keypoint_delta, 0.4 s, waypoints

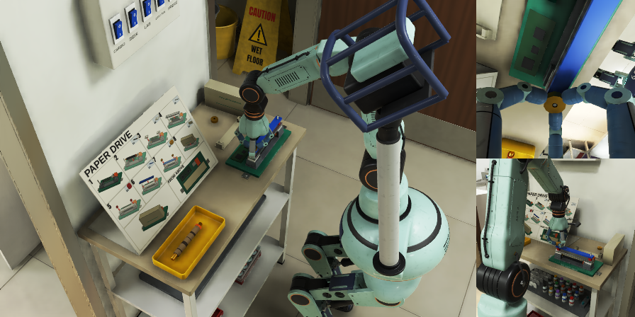R 43 1190 1173, 0 100 0, 81 0 -58, 22, tips 0 -20 131, 15 9 132, -16 9 132. Base. Camera 1272, 0 72 69, 100 0 0

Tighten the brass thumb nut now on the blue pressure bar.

R499499500526500502475500499t500503498i492496495m509495495
